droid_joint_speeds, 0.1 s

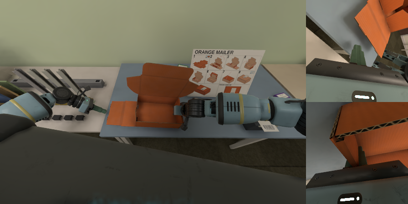R joints 104 29 -115 106 46 -51 -93, 498 -79 787, 38 22 -90, -20 97 15, 9. L joints 37 70 -35 95 117 -59 -46, 417 357 804, 11 -70 -70, -69 -56 45, 0. Torso joints 438. Base. Head 10 55. Camera 167 13 1338, 57 10 -82, 18 -98 0

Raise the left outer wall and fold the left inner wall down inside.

[0.00, 0.00, 0.00, 0.00, 0.00, 0.00, 0.00, 1.00, -0.02, 0.00, -0.06, 0.19, -0.09, 0.18, 0.38, 1.00, 0.000, 0.000, 0.000, 0.00, 0.00, 0.00]
